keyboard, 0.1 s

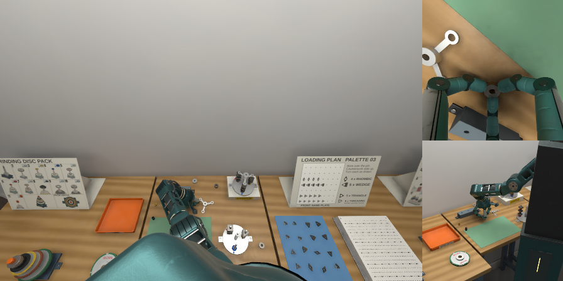R -132 877 337, 0 100 0, -99 0 -16, 21, tips 0 -20 136, 16 9 136, -16 9 136. Base. Head 50 46. Camera 1729, 0 72 69, 100 0 0

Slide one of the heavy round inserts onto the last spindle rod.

> d4 r12 s3 x15
